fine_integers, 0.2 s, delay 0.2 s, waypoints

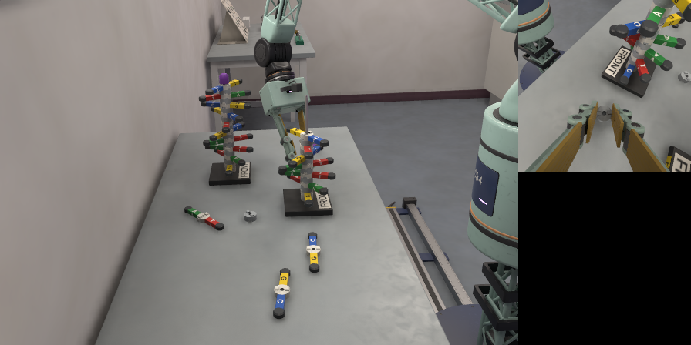R 563 -220 53, -20 51 -84, 93 38 0, 29. Camera 678 1141 645, 1 -91 -41, -100 1 -4
56285,-22048,5312,-14654,-21853,-4399,2879

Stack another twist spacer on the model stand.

56605,-19353,14808,-13232,-22641,-3948,1985
